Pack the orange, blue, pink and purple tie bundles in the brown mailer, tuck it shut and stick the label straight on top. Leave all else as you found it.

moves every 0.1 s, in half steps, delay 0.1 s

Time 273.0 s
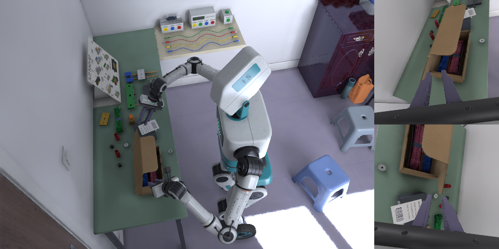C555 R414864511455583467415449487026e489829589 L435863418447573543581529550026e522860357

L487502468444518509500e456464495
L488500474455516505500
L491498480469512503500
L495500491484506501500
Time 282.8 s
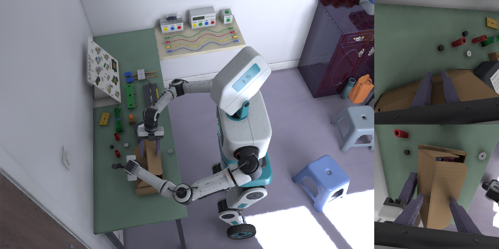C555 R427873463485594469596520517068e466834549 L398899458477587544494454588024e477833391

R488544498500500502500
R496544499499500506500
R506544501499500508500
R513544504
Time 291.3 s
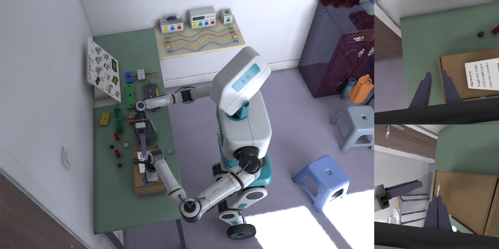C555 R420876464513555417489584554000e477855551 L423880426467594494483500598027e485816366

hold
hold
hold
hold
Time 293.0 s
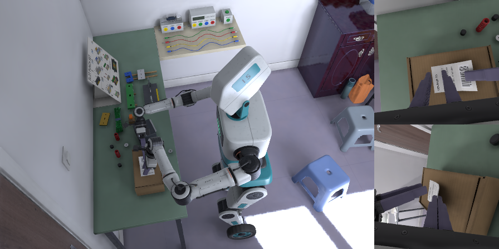C555 R419891468514554417489584553000e480858550 L419891450467594493482501598027e476822387

L497524504
L500520500
L500514498
hold
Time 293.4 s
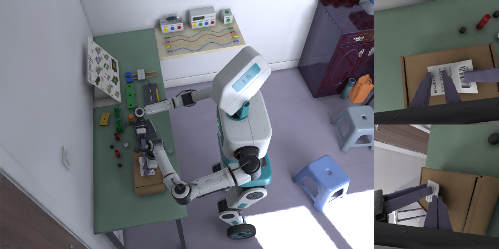C555 R419892468513554417489584553000e480859550 L419895451466594494483500598027e476824389

hold
R500502500500500500514
hold
hold
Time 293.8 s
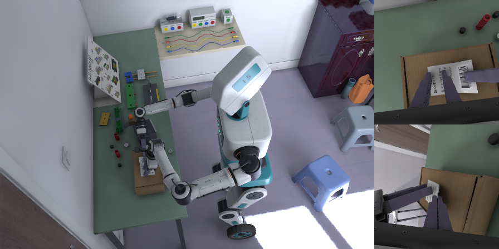C555 R419892468513555417488584553000e481859550 L419895451466594494483500599027e476824388

R498500502 L500512498498500500500
hold
hold
R496494512
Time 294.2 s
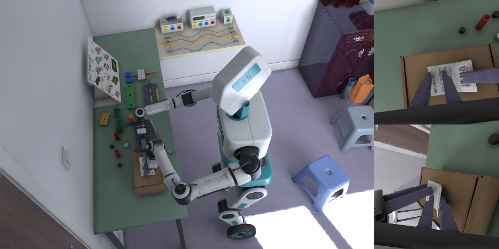C555 R419892468513554417488584553014e481859550 L419895451466594494483500599027e476824388

R494482527
R494470539
R493462545
R492452551 L500502498
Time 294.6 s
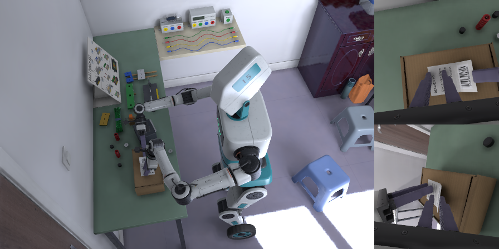C555 R418887475513555417488584553014e480857555 L419895451466594494483500599027e476824388

R489440557 L500482502
R490432559 L497468520
R492426560 L493470543
R493432554 L491486555
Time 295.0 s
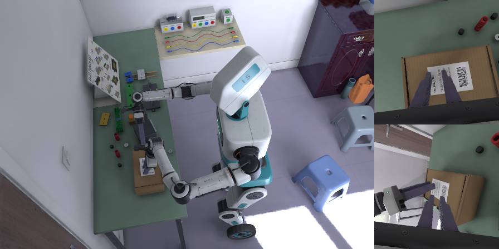C555 R416876486513555417488584553014e479852560 L419892453466594494483500599027e475823390

R493446541 L491502553
R496466526 L494516538
R498484510 L497526516
R500496502 L498528502
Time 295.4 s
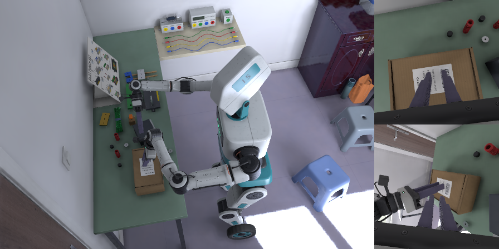C555 R415864495513554417488584553014e478846564 L417892463467594493483501599027e473823401

L498524500
L500516500
L500514500
hold
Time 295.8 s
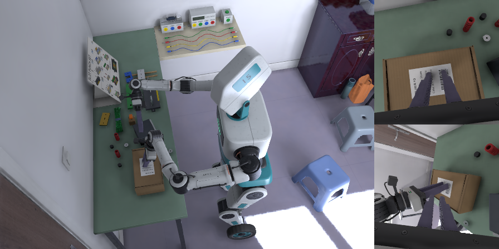C555 R415863495513554417488584553014e477846564 L417895464466594494483500599027e473825401

hold
hold
hold
R496502499
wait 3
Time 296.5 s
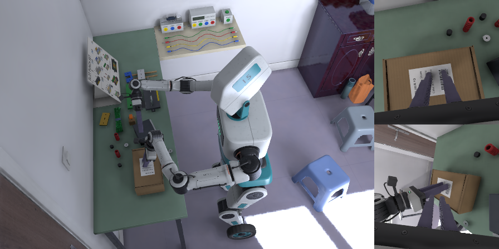C555 R415863495513554417488584553014e477846564 L417895464466594494483500599027e473825401

R499502508500500500540 L508488501500500498534
R499502516500500500540 L518462501
R503500521500500500540 L526434492
R506498523500500500538 L536424477
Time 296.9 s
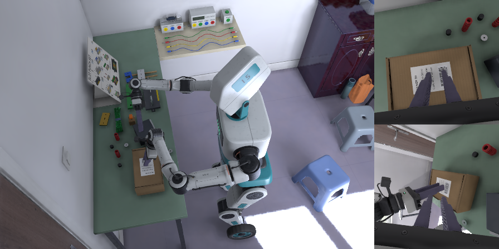C555 R415864498513554417488584553043e478846565 L420888463466594494483500599027e473821398

R505500529 L540436456
R505500533 L541454438
R505500533 L540466426
R505500529 L543470422
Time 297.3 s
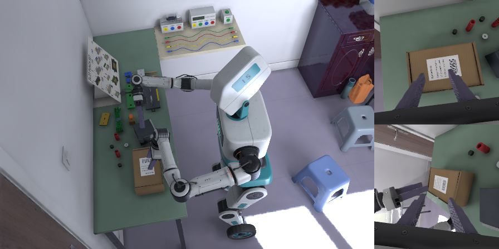C555 R416863505513554417488584553060e480845568 L429876451466594494483500599061e476816384

R504500525 L543472422e533480422
R503500521e506492515 L541474424
R503500519 L533478436
R502500514 L524484453
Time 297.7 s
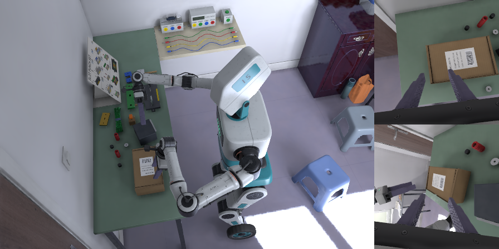C555 R417863509513554417488584553060e481845571 L437871437466594494483500599061e482813371

R501500508 L512492476
hold
R500500500
hold
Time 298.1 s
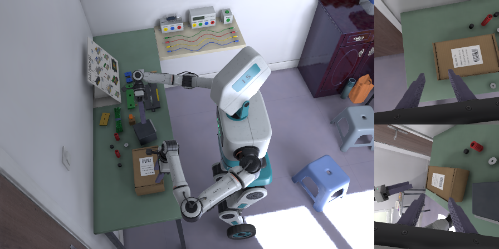C555 R417863511513554417488584553060e481844572 L439869432466594494483500599061e486812365

hold
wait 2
R502500498
hold
hold
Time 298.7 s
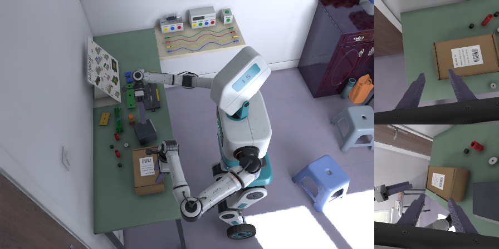C555 R417863511513554417488584553060e481844572 L439869432467594494483500599061e486812365

hold
hold
hold
hold
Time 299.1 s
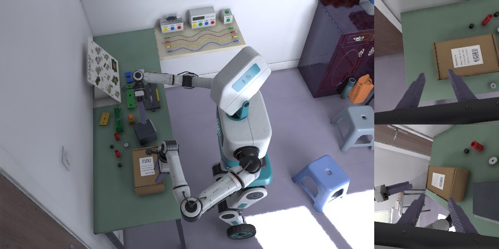C555 R417863511513554417488584553060e481844572 L439869432467594494483500599061e486812366

hold
hold
hold
hold
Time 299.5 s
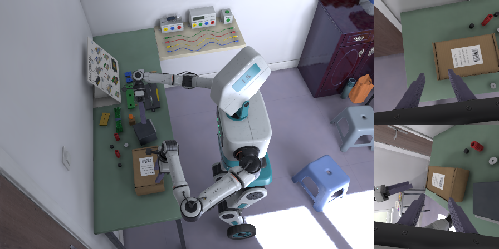C555 R417863511513554417488584553060e481844572 L439869432467594494483500599061e486812366

done
